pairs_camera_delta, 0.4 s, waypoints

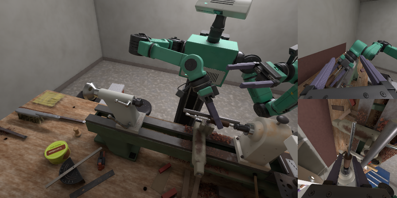R 245 88 489, 40 91 3, 20 -12 97, 32. L 293 -77 456, -99 8 -9, -12 -76 63, 80. Camera 660, 7 -76 -64

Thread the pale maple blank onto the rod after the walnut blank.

R: position x=-13 y=-37 z=+6 rotation rx=+1.6 ry=-1.1 rz=+1.5 | L: position x=+0 y=+0 z=+0 rotation rx=-0.1 ry=+0.0 rz=+0.0
